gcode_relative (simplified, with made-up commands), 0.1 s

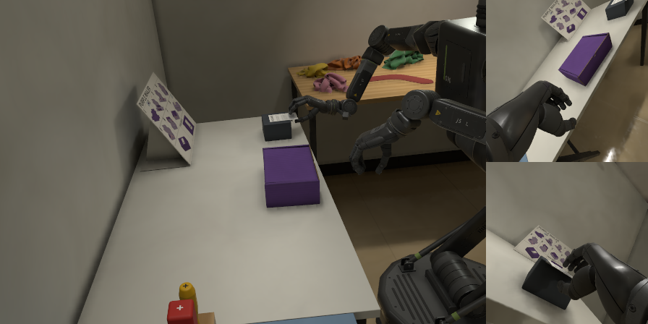R 503 -436 875, 87 1 -49, 49 0 87, 30, tips 15 24 124, 21 70 125, 4 69 125, -13 70 122, -27 72 110. L 398 235 973, 4 -2 -100, -87 50 -5, 26, tips 15 -26 124, 21 -68 126, 4 -67 125, -12 -68 122, -27 -70 109. Base. Camera 729 1254 1546, 0 -89 -45, -99 5 -10

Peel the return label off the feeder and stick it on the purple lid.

T1 G91 G1 X0.0 Y0.0 Z0.0 A0.0 B0.0 C0.0 S25.6
T1 M100 (thumb) 0.0 4.5 -0.2
T1 M100 (index) 0.0 -3.6 0.0
T1 M100 (middle) -0.1 -4.5 0.5
T1 M100 (ring) 0.0 -5.0 0.0
T1 M100 (little) 0.0 -4.4 0.0
